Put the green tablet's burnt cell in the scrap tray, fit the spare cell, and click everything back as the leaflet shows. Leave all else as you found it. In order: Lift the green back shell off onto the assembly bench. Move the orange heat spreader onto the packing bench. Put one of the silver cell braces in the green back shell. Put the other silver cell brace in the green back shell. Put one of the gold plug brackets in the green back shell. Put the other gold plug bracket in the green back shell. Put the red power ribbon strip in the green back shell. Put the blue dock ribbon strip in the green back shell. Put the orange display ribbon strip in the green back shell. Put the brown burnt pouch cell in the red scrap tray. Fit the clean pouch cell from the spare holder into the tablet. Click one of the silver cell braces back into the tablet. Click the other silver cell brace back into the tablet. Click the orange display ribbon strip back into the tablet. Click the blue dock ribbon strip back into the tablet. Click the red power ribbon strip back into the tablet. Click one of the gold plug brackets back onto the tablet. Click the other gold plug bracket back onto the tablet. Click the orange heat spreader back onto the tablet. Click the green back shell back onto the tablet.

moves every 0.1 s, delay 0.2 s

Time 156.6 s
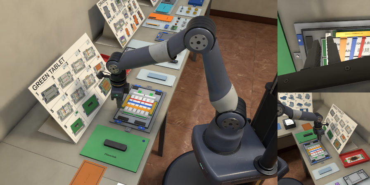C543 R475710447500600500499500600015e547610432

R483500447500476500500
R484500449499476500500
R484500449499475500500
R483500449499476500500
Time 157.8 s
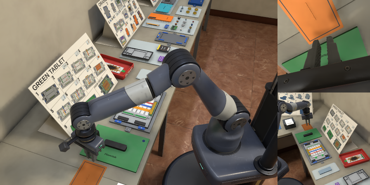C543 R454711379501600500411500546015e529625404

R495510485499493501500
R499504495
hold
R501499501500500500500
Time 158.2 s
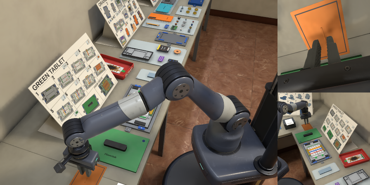C543 R451715371500600500406500534015e526630400

hold
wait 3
R501498502
hold
hold
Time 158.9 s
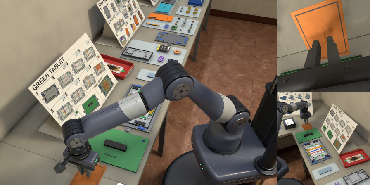C543 R451715371500600500406500534015e526630400

hold
R501509501
R501519501
R501519501
R501513501
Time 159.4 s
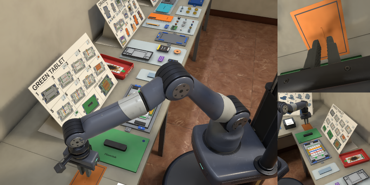C543 R451717371500600500406500534015e525630400

R501507501
R500504501
hold
hold
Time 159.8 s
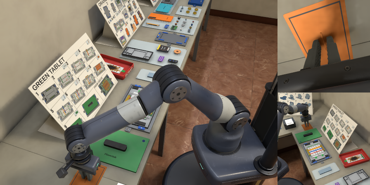C543 R451723371500600500406500534015e524632399

R501501501500500500485
hold
hold
hold
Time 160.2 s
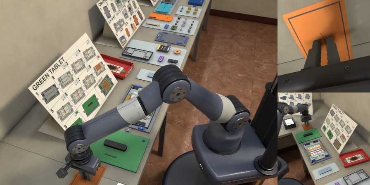C543 R451724371500600500406500534006e524632399

R501500501
R501495501
R501490500
R501486500
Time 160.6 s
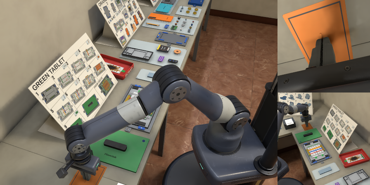C543 R451723371500600500406500534002e524632399

R501485500
R501490501
hold
R500499501
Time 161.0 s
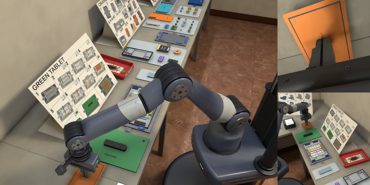C543 R451718371500600500406500534002e525630400

hold
R502498502
R505491508
R510484517
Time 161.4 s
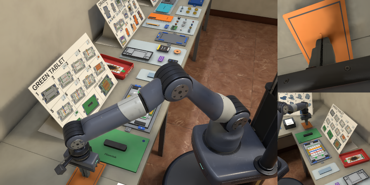C543 R451718371500600500406500534002e525631400

R516481531
R522482541
R525488546
R527495548
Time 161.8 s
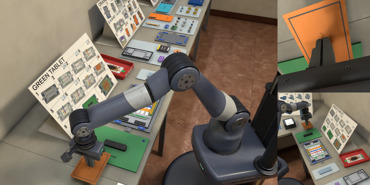C543 R456712381500600500406500534002e530624404

R527499550
R526499549
R526499548
R526499548
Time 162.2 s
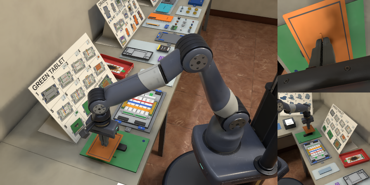C543 R467710402500600500406500534002e540614415

R526499548
R526499547
R527499549
R526499548
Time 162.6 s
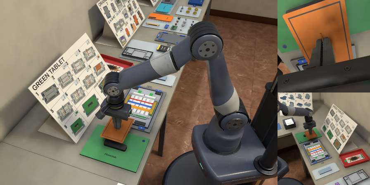C543 R480710426500600500406500534002e552608425

R526500549
R525500547
R524502546
R522505541
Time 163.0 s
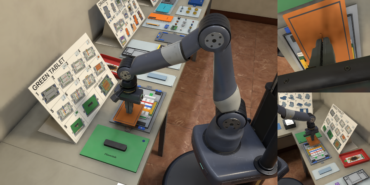C543 R491710448500600500406500534002e559605431

R518508534
R513508523
R507505512
hold
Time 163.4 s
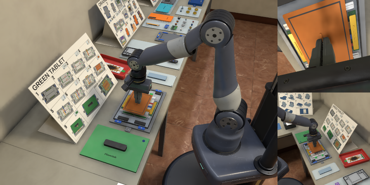C543 R498713462500600500406500534002e561605435

hold
hold
R500499500
hold
hold
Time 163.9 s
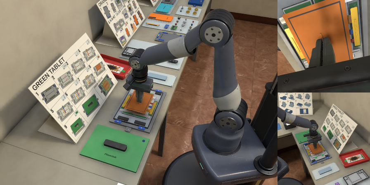C543 R499714463500600500406500534002e561605436

R499500500
hold
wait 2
R501505500
R501511500
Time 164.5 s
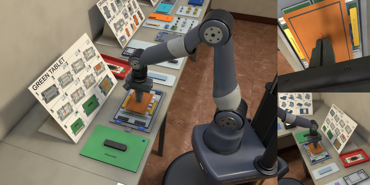C543 R498714463500600500406500534002e561605436

R501511500
R501509500
R500508500
R500508500
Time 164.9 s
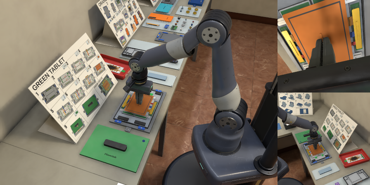C543 R499718463500600500406500534002e558606437

R500507500
R500509500
R500509500
hold
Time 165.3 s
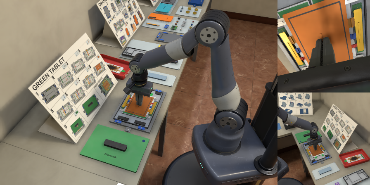C543 R499719463500600500406500534002e558606438

R500507500
R500504499
R500501499
R500498499
hold
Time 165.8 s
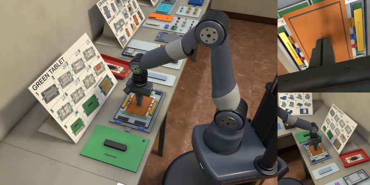C543 R499719463500600500406500534002e558607438

R500497500
hold
hold
R500497500500500500510
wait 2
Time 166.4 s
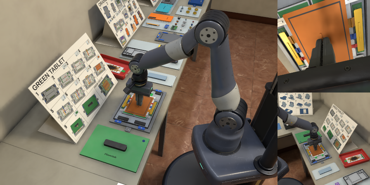C543 R499719463500600500406500534002e558606438

R501500499
R501497499
R501490500
R499485496500503501538
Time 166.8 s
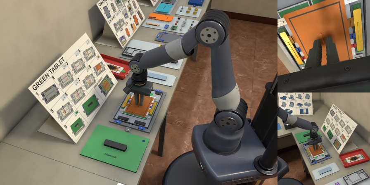C543 R499718463500600500406500534012e558606437

R495484489500509500500
R491487479500517500500
R487490470500524500500
R484493463500529500500
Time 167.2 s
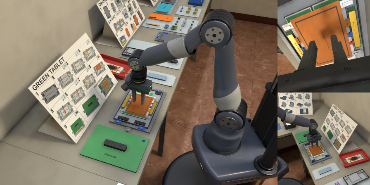C543 R497712458500600500411500546039e561605434

R483497463500530500500
R484500463499530500500
R484500463499530500500
R484500462500530500500
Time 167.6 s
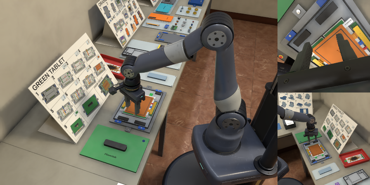C543 R490710444500600501436500576050e560605430

R484500462500531501500
R484500462500531501500
R483500462499531500500
R484500463499530500500
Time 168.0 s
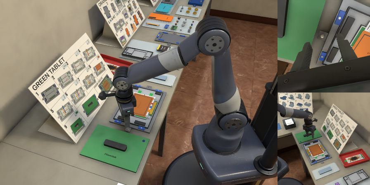C543 R482710425500600501482499598050e554607424

R485502466500528500500
R487503469500525500500
R490504477499518501500
R494504486499512501500
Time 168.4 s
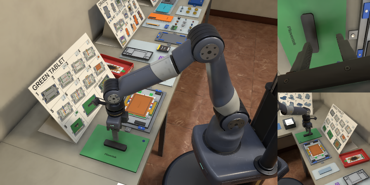C543 R476711411500600501520499598050e549609420

R498502495
hold
hold
hold
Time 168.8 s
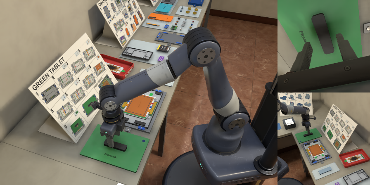C543 R474712406500600500534500594050e546611417

hold
R502509500
R502518499
R501522499
R501519500
R501513501
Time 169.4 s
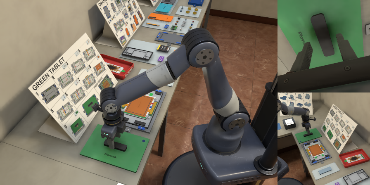C543 R475717406500600500534500594050e543612417

R501506501
hold
hold
R501500500500500500460
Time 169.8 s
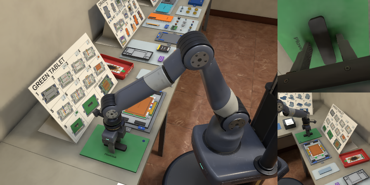C543 R475722406500600500534500594050e542613417

R501500500500500500460
R501500500500500500460
R500500501500500500461
hold
hold
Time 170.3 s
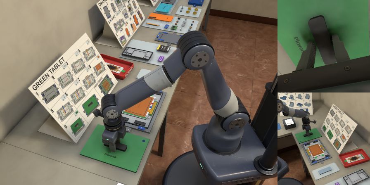C543 R475722406500600500534500594030e542613417

hold
R501496500
R501489500
R500479500
R500474501
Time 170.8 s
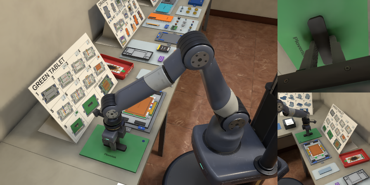C543 R475722406500600500534500594025e542613417

R501482501
R500492500
R500499500
hold
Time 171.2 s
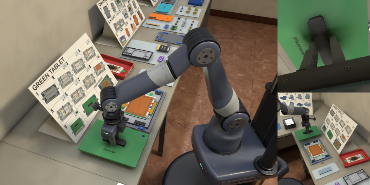C543 R475713406500600500534500594025e546611417

hold
hold
R504495509500494500500
R508491518500486500500
R513492528500479500500
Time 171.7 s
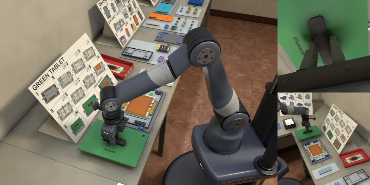C543 R475713406500600500532500595025e547610418

R516494536500473500500
R517497539500471500500
R517498539500471500500
R517499539501470500500
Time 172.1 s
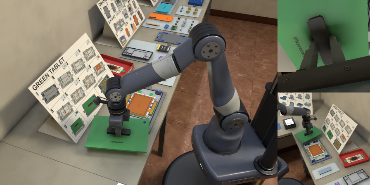C543 R479710417500600500504500600025e551608422

R517499539501470500500
R517499538500471500500
R517500538500471500500
R517500538501470500500
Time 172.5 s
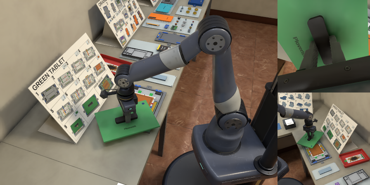C543 R486710434499600500460500592025e557606427

R517500538501470499500
R516501537500471500500
R515503534500474500500
R512504527501479500500
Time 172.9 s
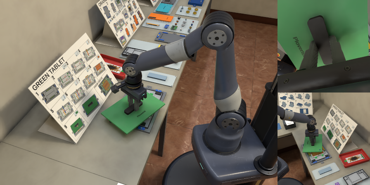C543 R493710451500600500424500565025e561605432

R509505519501485500500
R505504510
R501501503500498500500
hold
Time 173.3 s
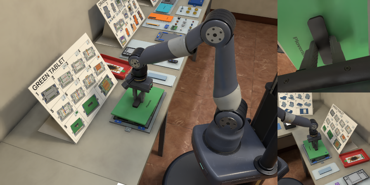C543 R499713464500600500407500537025e562605436

hold
R501506499500499500500
R501511499500498500500
R500511499500498500500
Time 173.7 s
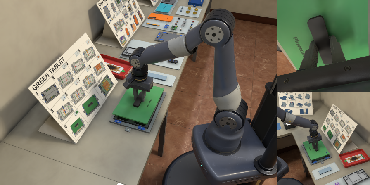C543 R499713464500600500407500536025e561605437

R500508500
R500509500
R501509500
R501509500
